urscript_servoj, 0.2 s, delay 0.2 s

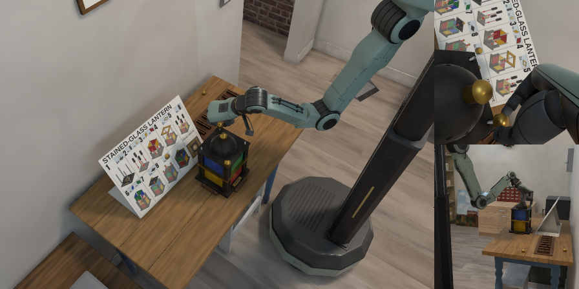R joints -54 16 111 -34 -96 4, 489 352 240, 20 -36 -91, 88 48 0, 8, tips 20 37 148, 21 76 150, 8 54 76, -13 52 67. Torso joints 748. Base. Camera -16 1113 1285, 34 -51 -79, -82 -57 1
servoj([-0.9371, 0.2828, 1.9337, -0.5879, -1.6798, 0.0633])
rq_move(237)
set_thumb([0.020, 0.037, 0.148])
set_index([0.021, 0.076, 0.150])
set_middle([0.008, 0.054, 0.076])
set_ring([-0.013, 0.052, 0.067])
set_torso([0.748])
set_base([0.000, 0.000, 0.0000])

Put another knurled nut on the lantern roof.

servoj([-0.9363, 0.2772, 1.9273, -0.5859, -1.6691, 0.0693])
rq_move(255)
set_thumb([0.021, 0.049, 0.145])
set_index([0.023, 0.064, 0.147])
set_middle([0.008, 0.053, 0.077])
set_base([0.000, 0.000, -0.0001])
